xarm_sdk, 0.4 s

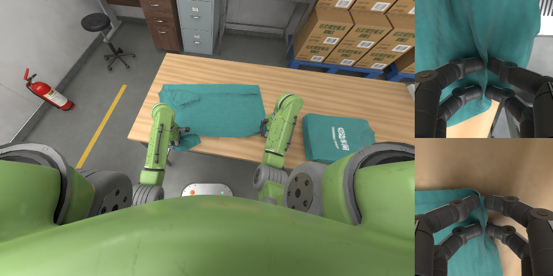R 437 -324 813, 0 0 -100, -100 0 0, 1, tips 19 -10 142, 18 7 141, -18 8 141, -18 -9 141. L 390 171 813, 0 0 -100, -100 1 0, 0, tips 18 9 142, 18 -7 141, -18 -8 141, -18 8 141. Base. Head 0 66. Camera 92 0 1512, 41 0 -91, 0 -100 0
right.set_servo_cartesian([437.4, -323.6, 813.1, -179.9, 0.0, -90.2])
right.set_gripper_position(7)
right.move_thumb(18.6, -10.1, 142.0)
right.move_index(18.4, 6.9, 140.9)
right.move_middle(-18.4, 7.8, 141.0)
right.move_ring(-18.4, -8.5, 141.0)
left.set_servo_cartesian([389.8, 171.3, 812.5, 179.9, 0.0, -90.4])
left.set_gripper_position(0)
left.move_thumb(18.4, 8.9, 141.7)
left.move_index(18.4, -6.6, 140.5)
left.move_middle(-18.4, -7.9, 141.1)
left.move_ring(-18.4, 7.9, 141.1)
base.move(0.0, 0.0, 0.0)
head.move(0.0, 66.0)

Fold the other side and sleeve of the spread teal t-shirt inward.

right.set_servo_cartesian([441.7, -323.4, 812.8, -179.9, 0.0, -90.2])
right.set_gripper_position(0)
right.move_thumb(18.6, 10.0, 132.8)
right.move_index(18.4, -20.1, 125.7)
right.move_middle(-18.4, -20.1, 125.9)
right.move_ring(-18.4, 19.7, 125.9)
left.set_servo_cartesian([389.3, 171.3, 812.8, 179.9, 0.1, -90.4])
left.move_thumb(18.4, -9.4, 132.5)
left.move_index(18.4, 20.2, 125.7)
left.move_middle(-18.4, 21.0, 125.2)
left.move_ring(-18.4, -20.2, 125.9)
base.move(-0.1, 0.0, 0.0)
head.move(0.1, 65.9)
